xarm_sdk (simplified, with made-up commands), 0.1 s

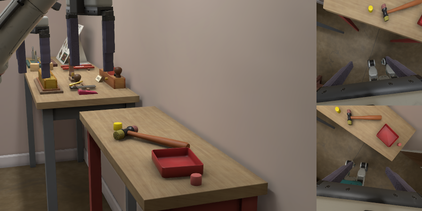R 391 -199 287, 0 0 -100, 0 -100 0, 128. L 418 132 228, 0 0 -100, 0 -100 0, 128. Base. Camera -291 -1142 442, 68 70 -22, 72 -70 0
right.set_servo_cartesian([390.9, -198.6, 286.8, -180.0, -0.2, 0.0])
right.set_gripper_position(850)
left.set_servo_cartesian([417.6, 132.3, 227.9, -180.0, -0.2, 0.0])
left.set_gripper_position(850)
base.move(0.0, 0.0, 0.0)

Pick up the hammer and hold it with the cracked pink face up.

right.set_servo_cartesian([393.5, -198.3, 285.8, -180.0, 0.0, 0.0])
left.set_servo_cartesian([420.0, 132.6, 226.8, -180.0, -0.1, 0.0])
base.move(29.3, 0.5, 1.4)
